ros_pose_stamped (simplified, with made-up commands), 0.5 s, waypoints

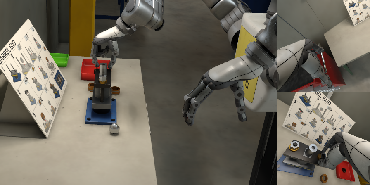R 620 -85 171, 0 0 -100, 96 -28 0, 16, tips 15 28 134, 17 73 135, 7 47 80, -11 43 71. L 418 533 318, 0 0 -100, -100 0 0, 104, tips 9 10 133, 25 -112 135, 7 -113 135, -11 -113 131. Base. Camera 725 1292 750, -16 -88 -44, -99 13 8
right_pose: {position: {x: 0.6196, y: -0.0852, z: 0.1709}, orientation: {x: 0.800, y: 0.600, z: -0.002, w: 0.000}}
right_gripper: {position: 0.0163}
right_thumb: {thumb_x: 0.0149, thumb_y: 0.0278, thumb_z: 0.1337}
right_index: {index_x: 0.0165, index_y: 0.0735, index_z: 0.1353}
right_middle: {middle_x: 0.0071, middle_y: 0.0471, middle_z: 0.0797}
right_ring: {ring_x: -0.0106, ring_y: 0.0434, ring_z: 0.0713}
left_pose: {position: {x: 0.4177, y: 0.5328, z: 0.3177}, orientation: {x: 0.707, y: -0.707, z: 0.000, w: 0.003}}
left_gripper: {position: 0.1037}
left_thumb: {thumb_x: 0.0088, thumb_y: 0.0099, thumb_z: 0.1331}
left_index: {index_x: 0.0249, index_y: -0.1125, index_z: 0.1348}
left_middle: {middle_x: 0.0065, middle_y: -0.1126, middle_z: 0.1353}
left_ring: {ring_x: -0.0114, ring_y: -0.1133, ring_z: 0.1313}
base: {forward: 0.0000, left: 0.0000, turn_left: 0.000}

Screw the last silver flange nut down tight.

right_pose: {position: {x: 0.6192, y: -0.0864, z: 0.1708}, orientation: {x: 0.729, y: 0.684, z: -0.001, w: 0.000}}
right_gripper: {position: 0.0172}
right_thumb: {thumb_x: 0.0146, thumb_y: 0.0275, thumb_z: 0.1339}
right_index: {index_x: 0.0162, index_y: 0.0737, index_z: 0.1354}
right_middle: {middle_x: 0.0070, middle_y: 0.0466, middle_z: 0.0792}
right_ring: {ring_x: -0.0106, ring_y: 0.0435, ring_z: 0.0711}
left_pose: {position: {x: 0.4171, y: 0.5316, z: 0.3188}, orientation: {x: 0.707, y: -0.707, z: 0.000, w: 0.002}}
base: {forward: -0.0001, left: 0.0000, turn_left: 0.000}
